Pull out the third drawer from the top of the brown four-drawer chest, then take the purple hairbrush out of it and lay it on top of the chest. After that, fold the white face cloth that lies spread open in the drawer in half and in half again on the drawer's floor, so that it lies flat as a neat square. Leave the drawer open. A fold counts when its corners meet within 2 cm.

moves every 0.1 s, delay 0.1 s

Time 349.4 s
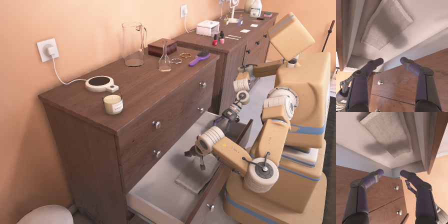C533 R569696510440570461543487411038t500472646i500527647e626645592 L538695466494580560401502487038t500527646i500472647e583643386

R502480500e508484500 L503479499e490470502
R502479500e508484499 L504478499e490470502
R502479499e508484499 L504478499e490469503
R502479499500500499500e508484499 L504478499e490469503
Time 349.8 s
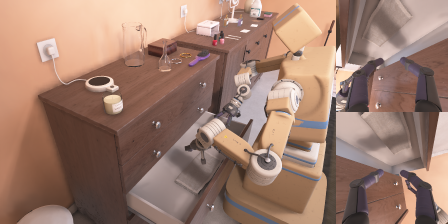C533 R569687510440570461543487411038t500472646i500527647e629638591 L538687466494580560401502487038t500527646i500472647e583634386

R502478500e508484498 L504477499e489468503
R503478500e508485498 L505477499e489468503
R503483500e509488499 L505481498500501499500e490470503
R502488499e509492499 L505487498e490475504
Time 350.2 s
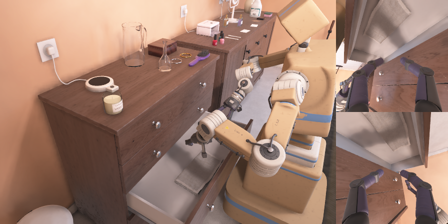C533 R570679510441571461543486411038t500472646i500527647e632632590 L538678466495580560401503488038t500527646i500472647e583624385

Re508498499 L504492499e490482504
L505498498500500500500
hold
R502499500500500500500
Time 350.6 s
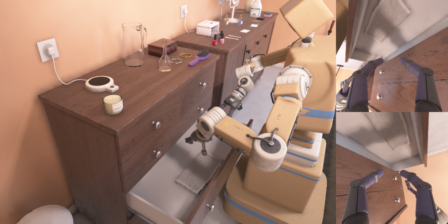C533 R569678510441571461543486411038t500472646i500527647e634631589 L538677466495580560401503488038t500527646i500472647e583620385

hold
hold
R503500502 L504499499500498499500
R504501505 L504500499500495498500
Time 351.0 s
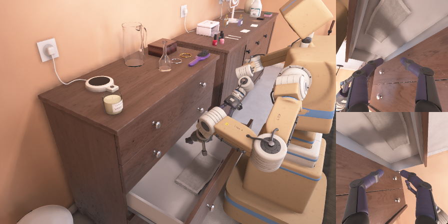C533 R570678511441571461543486411038t500472646i500527647e634631589 L538677466495580560401504487038t500527646i500473647e583620385

R507503510501499500500 L504502499501489495500
R511505516501498500500 L504506499502482491500
R515508523502498500500 L503509499502474487500
R518510530502497500500 L502511499502468484500
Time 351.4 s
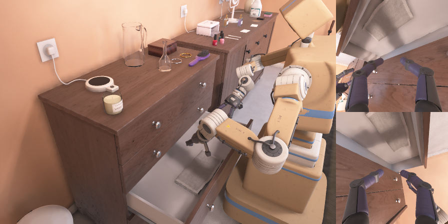C533 R573680517442571461544487411038t500472646i500527647e637632595 L538680466490580559408515464038t500527646i500473647e585624385

R521512536503497500500 L502512499502464482500
R522513538503497500500 L502512499502464482500
R523514539503496500500 L501513499501464482500
R523514540503496500500 L501513500501464482500
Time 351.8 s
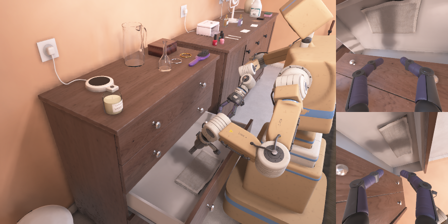C533 R581685533443572461549491413038t500472646i500527647e649633609 L537685466482582554444537426038t500527646i500473647e588629387

R523514540503496499500 L500513499502464483500
R523514540503496499500 L501514499502463482500
R523514539503496500500 L500514499502463482500
R523514539503497500500 L500513500502464482500e481506516
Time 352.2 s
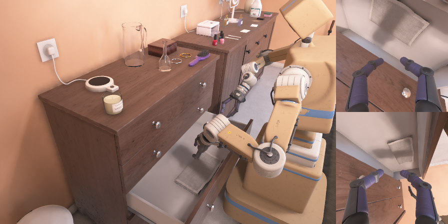C533 R589690547446574461553494415038t500472646i500527647e660633618 L536690466478585547490546412038t500527646i500473647e587632389

R523514539503497500500 L500515499502462482500e480504516
R521513536503497500500 L500515498502463484500e483507517
R519512533503497500500 L499516499504462485500e487508516
R516510527502497500500 L500517499506462487500e493513516
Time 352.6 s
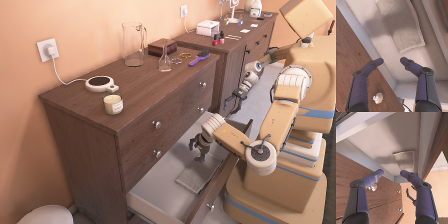C533 R598696564447576462557498418038t500472646i500527647e677630627 L535698466477590537552544427038t500527646i500473647e582633393

R512507519502498500500 L500517499506461488500
R508505511 L500518499506461488500
R504502505 L499518500506461489500
R502501502 L499519500506461489500
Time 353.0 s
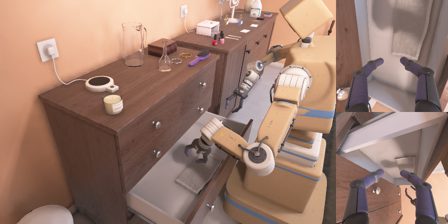C533 R601698570448577462558499419038t500472646i500527647e682628629 L534705466473591531588536470038t500527646i500472647e583639397

L500520499505461489500
L500520499506461488500
L499518500506462489500
L499518500505462489500
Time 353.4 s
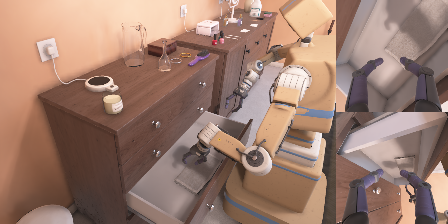C533 R601698570448577462558500419038t500472646i500527647e682628629 L533713466473593524595521524038t500527646i500472647e585647403

L499519500505461489500
L500521500505463489500
L501531502504468491500e504521531
L502544504502477493500
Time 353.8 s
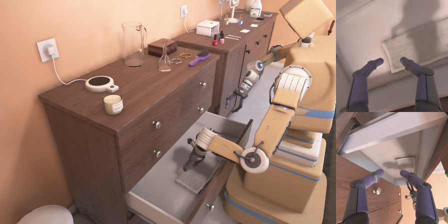C533 R601698570448577462558499419038t500472646i500527647e682628629 L533723466477596518572504569038t500527646i500472647e587654412

L503549504500485495500
L503545502499490497500
L502535501499494499500
L501525500
